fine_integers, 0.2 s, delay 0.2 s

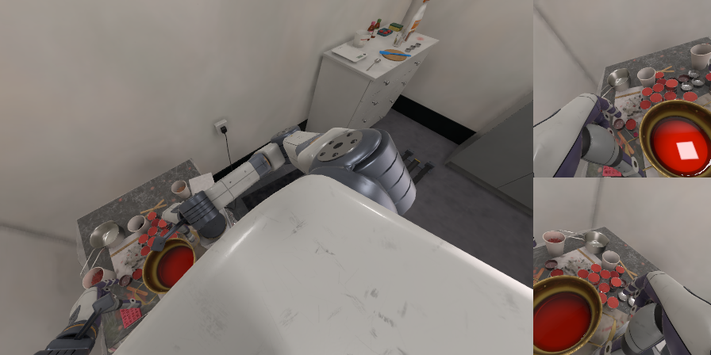R 413 -14 180, -2 25 -97, 100 8 0, 58, tips 15 -3 125, 15 97 126, 6 44 74, -10 40 66, -22 39 59. L 398 188 181, 2 -26 -97, -100 -8 0, 58, tips 15 4 125, 15 -96 126, 6 -43 74, -10 -41 66, -21 -39 59. Base. Camera 91 -55 764, 32 -42 -85, -80 -60 0
41319,-1409,18047,-19961,-21615,-2548,5833,1517,-310,12490,1546,9661,12578,608,4387,7397,-967,3993,6578,-2163,3900,5929,39787,18799,18085,21731,-20013,2854,5803,1478,359,12470,1507,-9569,12563,631,-4318,7388,-962,-4050,6596,-2146,-3893,5950,0,0,0

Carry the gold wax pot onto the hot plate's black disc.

41570,-932,13088,-19960,-21620,-2566,5172,1524,197,12504,1548,8935,12640,609,4389,7207,-966,4094,6419,-2146,3926,5775,39931,19237,13151,21722,-20012,2870,5765,1489,261,12450,1501,-9486,12548,632,-4333,7340,-979,-4032,6524,-2143,-3936,5965,-1,-14,0
